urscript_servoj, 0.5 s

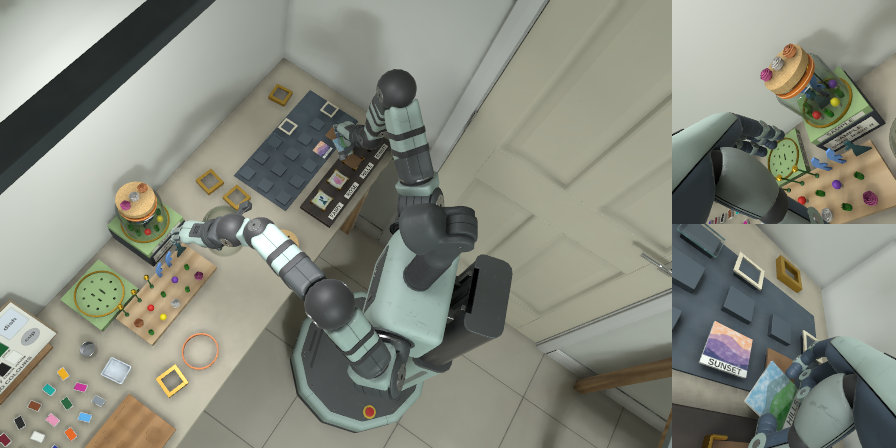R joints 147 29 -45 134 -9 33 -6, 317 -485 45, -1 0 -100, 69 -72 0, 26, tips 13 13 91, 14 65 91, 5 37 55, -8 35 49. L joints 152 -5 32 93 29 -22 7, 561 36 267, 0 0 -100, -100 0 0, 81, tips 13 10 103, 18 -89 104, 3 -89 105, -11 -90 102. Torso joints 703. Base. Camera 278 449 1526, -1 -41 -91, -95 -28 14
servoj([2.5647, 0.5000, -0.7867, 2.3340, -0.1625, 0.5738, -0.1058]) # right
rq_move(174) # right
set_thumb([0.013, 0.013, 0.091]) # right
set_index([0.014, 0.065, 0.091]) # right
set_middle([0.005, 0.037, 0.055]) # right
set_ring([-0.008, 0.035, 0.049]) # right
servoj([2.6557, -0.0842, 0.5569, 1.6219, 0.5068, -0.3922, 0.1194]) # left
rq_move(0) # left
set_thumb([0.013, 0.010, 0.103]) # left
set_index([0.018, -0.089, 0.104]) # left
set_middle([0.003, -0.089, 0.105]) # left
set_ring([-0.011, -0.090, 0.102]) # left
set_torso([0.703])
set_base([0.000, 0.000, 0.0000])

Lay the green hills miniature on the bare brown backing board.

servoj([2.4116, 0.2860, -0.6128, 2.4024, 0.1661, 0.5473, 0.6535]) # right
rq_move(221) # right
set_thumb([0.013, 0.017, 0.090]) # right
set_index([0.014, 0.060, 0.090]) # right
servoj([2.6565, -0.0844, 0.5575, 1.6225, 0.5071, -0.3923, 0.1200]) # left
set_base([0.000, 0.000, -0.0001])
